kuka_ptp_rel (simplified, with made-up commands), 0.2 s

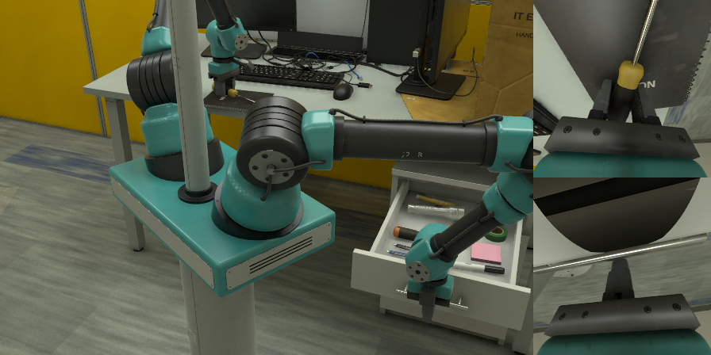R joints 42 70 129 -151 39 83, 360 -344 18, -1 -7 -100, 49 -87 5, 0. L joints 38 35 115 -43 23 -77, 431 604 276, 0 0 -100, -98 -21 0, 33. Camera -557 -971 990, 51 70 -49, 80 -60 -2

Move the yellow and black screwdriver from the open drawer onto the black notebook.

L: GRIP(0.0)
